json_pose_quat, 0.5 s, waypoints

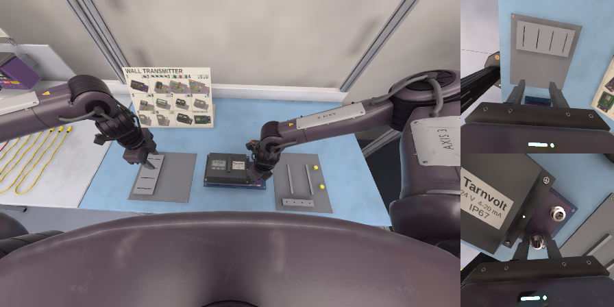R 363 -118 52, 0 0 -100, 59 -81 0, 32. L 384 290 185, 0 -1 -100, 100 1 0, 50. Base. Head 0 60. Camera 122 2 693, 49 0 -87, 0 -100 0
{"right": {"position": [0.363, -0.118, 0.052], "rotation": [0.001, 0.951, 0.309, -0.001], "gripper": 0.032}, "left": {"position": [0.384, 0.290, 0.185], "rotation": [0.003, 0.704, 0.710, -0.001], "gripper": 0.050}, "base": [0.000, 0.000, 0.000], "head": [0.001, 1.051]}

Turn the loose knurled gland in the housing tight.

{"right": {"position": [0.363, -0.117, 0.052], "rotation": [0.002, 0.623, 0.782, -0.001]}, "left": {"position": [0.384, 0.289, 0.185]}}
